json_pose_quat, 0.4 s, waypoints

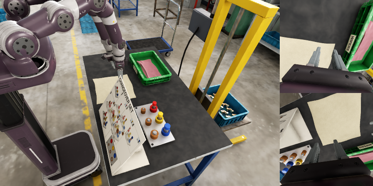R 478 -37 982, 1 0 -100, 28 96 0, 47. L 535 170 904, 26 -1 -97, 96 -14 26, 39. Base. Camera 174 -831 1660, 36 62 -70, 89 -46 5
{"right": {"position": [0.478, -0.037, 0.982], "rotation": [0.007, 0.140, 0.990, 0.001], "gripper": 0.047}, "left": {"position": [0.535, 0.170, 0.904], "rotation": [0.091, 0.748, 0.650, 0.095], "gripper": 0.039}, "base": [0.000, 0.000, 0.000]}

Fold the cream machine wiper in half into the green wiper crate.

{"right": {"position": [0.462, -0.040, 1.021], "rotation": [0.002, 0.365, 0.931, 0.002], "gripper": 0.065}, "left": {"position": [0.518, 0.168, 0.886], "rotation": [0.068, 0.757, 0.646, 0.069], "gripper": 0.047}, "base": [0.001, 0.000, 0.000]}
